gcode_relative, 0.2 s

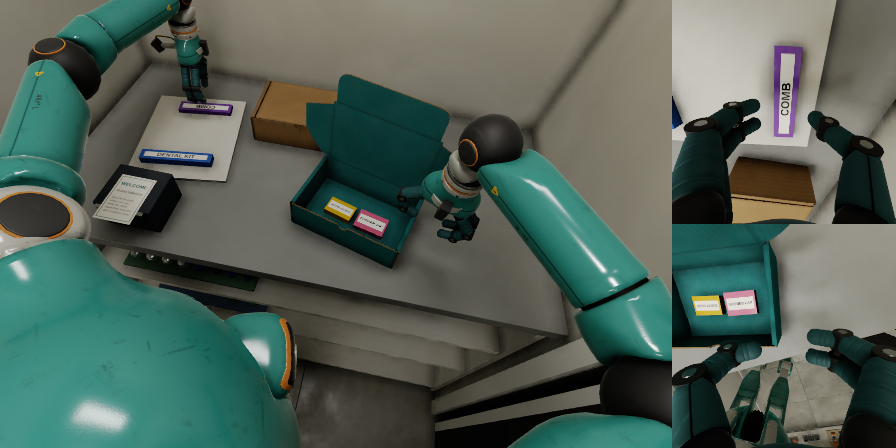R 508 -52 152, 12 13 -98, 26 -96 -9, 44, tips 0 -31 130, 12 30 131, -12 30 131. L 483 629 76, -1 0 -100, 75 67 -1, 52, tips 0 36 146, 12 -34 147, -12 -34 146. Base. Camera 110 -141 667, 45 33 -83, 68 -73 7

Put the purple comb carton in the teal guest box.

T2 G91 G1 X1.8 Y2.9 Z-20.9 A0.2 B-0.5 C0.1 S52.8
